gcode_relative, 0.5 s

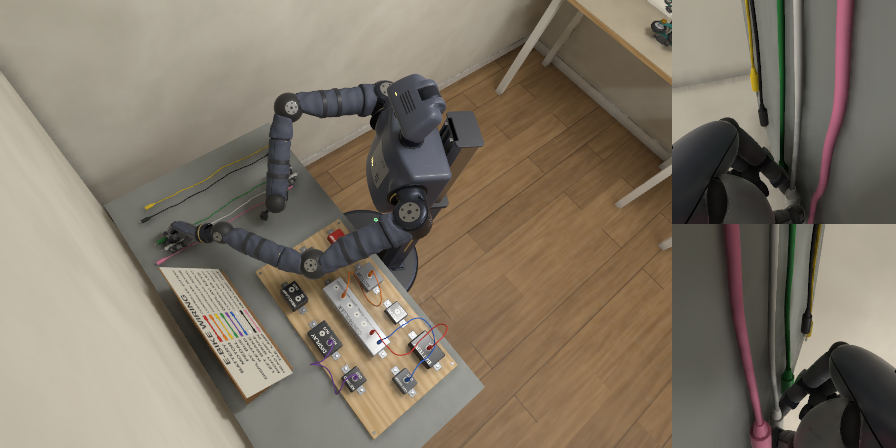R 382 -125 11, -71 -44 -56, 51 -86 3, 0, tips 14 36 124, 15 60 126, 6 44 74, -10 40 66, -21 39 59. L 819 118 11, 74 38 -55, -46 89 -2, 1, tips 15 -34 124, 16 -57 126, 6 -43 73, -10 -40 65, -22 -39 59. Base. Camera 522 755 1448, -17 -42 -89, -98 14 12

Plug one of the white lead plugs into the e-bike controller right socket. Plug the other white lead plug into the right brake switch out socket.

T1 G91 G1 X0.0 Y0.0 Z0.0 A0.0 B0.0 C0.0 S0.0
T1 M100 (thumb) 2.1 13.7 -6.4
T1 M100 (index) 3.2 -13.0 -7.5
T1 M100 (middle) 0.1 0.3 -4.5
T1 M100 (ring) 0.2 -0.7 -4.3
T1 M100 (little) 0.9 -0.5 -3.0
T2 G91 G1 X0.0 Y0.0 Z0.0 A0.0 B0.0 C0.0 S0.2
T2 M100 (thumb) 1.9 -12.3 -6.4
T2 M100 (index) 3.3 12.0 -7.2
T2 M100 (middle) 0.1 -0.4 -5.6
T2 M100 (ring) 0.2 0.3 -6.0
T2 M100 (little) 0.4 -0.9 -4.7
